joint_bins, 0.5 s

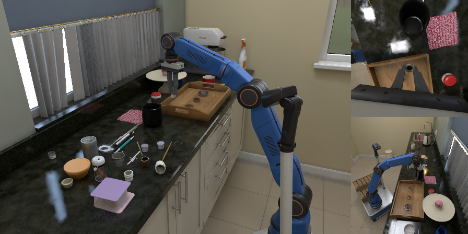R joints -38 23 47 0 111 102, 824 364 136, -1 0 -100, 90 44 -1, 27. Camera -577 849 666, 86 -30 -42, -34 -94 -2

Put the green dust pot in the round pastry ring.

147 107 168 128 109 176 45
